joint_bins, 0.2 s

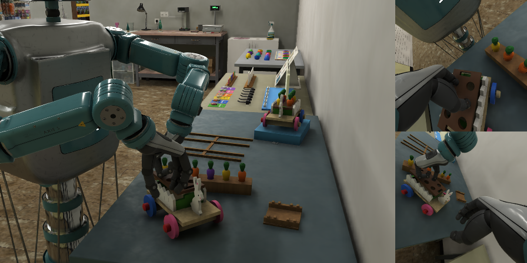R joints 65 43 -49 86 86 -75 -31, 540 -211 1042, 0 1 -100, 45 90 1, 30, tips 15 25 124, 24 69 125, 6 69 125. L joints 82 9 -90 78 96 -85 -90, 432 6 951, 31 11 -94, 87 36 33, 14, tips 16 -26 125, 15 -67 125, 7 -44 74. Torso joints 364. Base. Camera 930 -806 1403, -45 84 -32, 88 47 0

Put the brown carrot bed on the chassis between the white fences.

128 128 128 128 128 128 128 79 128 128 128 128 128 128 128 128 128 125 128 127 126 126 130 127 36 128 128 128 128 128 128 128 128 128 128 128 128 128
